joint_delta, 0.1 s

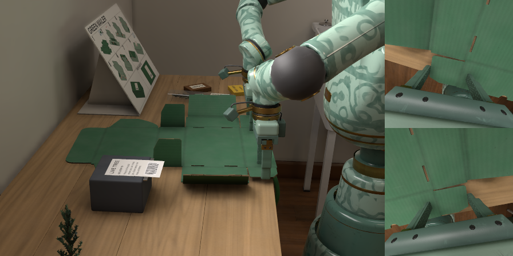R joints 76 38 -110 121 86 -93 119, 322 -158 819, 0 -9 -100, 0 -100 9, 86. L joints 76 36 -109 120 87 -94 120, 322 147 819, 0 9 -100, -1 -100 -9, 86. Torso joints 349. Base. Camera 483 1293 1391, 1 -92 -38, -100 -1 0

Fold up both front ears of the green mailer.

R527440476480557434568500 L527440474481556436563499 B500500500
